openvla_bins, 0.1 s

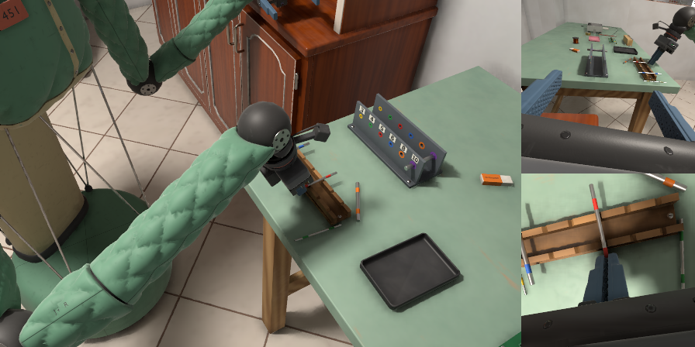R 76 27 913, 34 48 81, 48 65 -59, 3. L 88 -427 1167, 41 72 -56, -91 38 -19, 110. Camera 1526, 0 -67 -74

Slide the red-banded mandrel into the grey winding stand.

136 117 129 128 128 128 0 128 128 128 128 128 128 255
